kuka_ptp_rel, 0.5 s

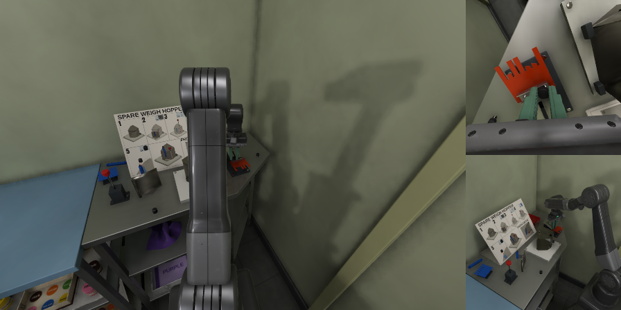R joints 11 41 71 0 68 -2, 599 -172 79, 1 0 -100, 17 99 0, 17. Torso joints 423. Base. Camera -82 -20 601, 79 -17 -59, -21 -98 0

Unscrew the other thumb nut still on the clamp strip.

PTP_REL {A1 -0.09, A2 0.06, A3 -0.05, A4 -0.40, A5 0.15, A6 -63.81}
GRIP(9.6)
